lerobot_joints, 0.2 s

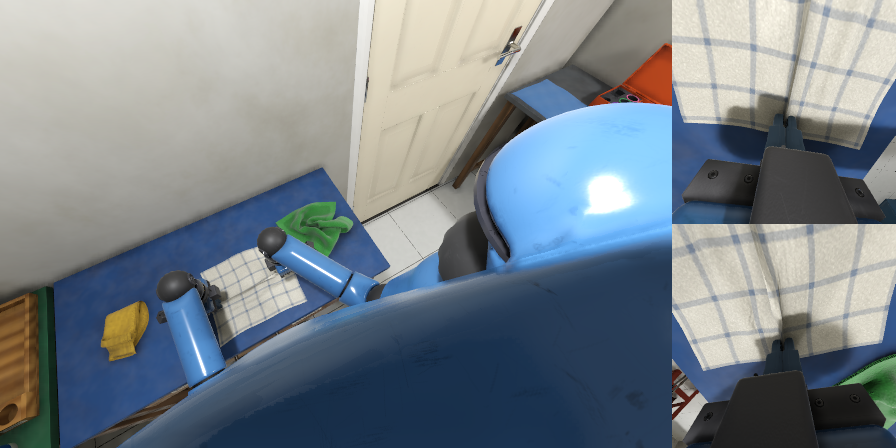R joints -31 2 95 0 -98 -57, 399 -25 793, 0 0 -100, 100 -4 0, 4. L joints 0 -5 104 0 -99 -92, 402 215 793, 0 0 -100, -100 4 0, 4. Torso joints 706. Base. Camera 84 -32 1613, 41 -23 -88, -50 -87 0
{"right_j1.pos": -31.0, "right_j2.pos": 2.4, "right_j3.pos": 95.4, "right_j4.pos": -0.3, "right_j5.pos": -97.8, "right_j6.pos": -57.0, "right_grip.pos": 4, "left_j1.pos": 0.0, "left_j2.pos": -5.3, "left_j3.pos": 103.8, "left_j4.pos": 0.1, "left_j5.pos": -98.5, "left_j6.pos": -92.3, "left_grip.pos": 5, "t1.pos": 706.2, "forward.pos": 0.0, "left.pos": 0.0, "turn_left.pos": 0.0}

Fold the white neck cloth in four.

{"right_j1.pos": -30.5, "right_j2.pos": 2.8, "right_j3.pos": 95.4, "right_j4.pos": 0.0, "right_j5.pos": -98.3, "right_j6.pos": -58.7, "right_grip.pos": 6, "left_j1.pos": -0.2, "left_j2.pos": -5.6, "left_j3.pos": 104.5, "left_j4.pos": 0.1, "left_j5.pos": -99.0, "left_j6.pos": -90.6, "left_grip.pos": 6, "t1.pos": 705.8, "forward.pos": 0.0, "left.pos": -0.1, "turn_left.pos": 0.0}
